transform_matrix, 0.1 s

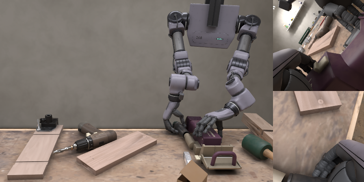R 598 -125 29, -1 59 -81, 11 -80 -59, 29, tips 2 20 123, 22 60 124, 5 68 126, -13 73 122, -34 76 109. L 698 -1 57, 40 -15 -91, -30 91 -29, 96, tips 15 8 124, 26 -107 124, 5 -101 125, -16 -102 122, -39 -99 105. Base. Camera 1658 -130 511, -94 -19 -28, -21 98 6
right matrix: 0.994 0.111 -0.013 0.598 0.097 -0.802 0.590 -0.125 0.055 -0.587 -0.807 0.029; gripper: 0.029; thumb: 0.002 0.020 0.123; index: 0.022 0.060 0.124; middle: 0.005 0.068 0.126; ring: -0.013 0.073 0.122; little: -0.034 0.076 0.109
left matrix: -0.867 -0.302 0.395 0.698 -0.387 0.910 -0.153 -0.001 -0.313 -0.285 -0.906 0.057; gripper: 0.096; thumb: 0.015 0.008 0.124; index: 0.026 -0.107 0.124; middle: 0.005 -0.101 0.125; ring: -0.016 -0.102 0.122; little: -0.039 -0.099 0.105
base: 0.000 0.000 0.000

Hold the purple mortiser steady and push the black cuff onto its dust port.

right matrix: 0.995 0.093 -0.023 0.601 0.088 -0.802 0.590 -0.123 0.037 -0.590 -0.807 0.029; gripper: 0.015; thumb: 0.024 0.083 0.087; index: 0.019 0.033 0.109; middle: 0.005 0.048 0.117; ring: -0.012 0.063 0.120; little: -0.034 0.072 0.109
left matrix: -0.868 -0.301 0.395 0.698 -0.385 0.911 -0.151 -0.001 -0.314 -0.283 -0.906 0.057; gripper: 0.088; thumb: 0.015 0.002 0.124; index: 0.026 -0.105 0.125; middle: 0.005 -0.096 0.125; ring: -0.016 -0.099 0.122; little: -0.038 -0.095 0.107
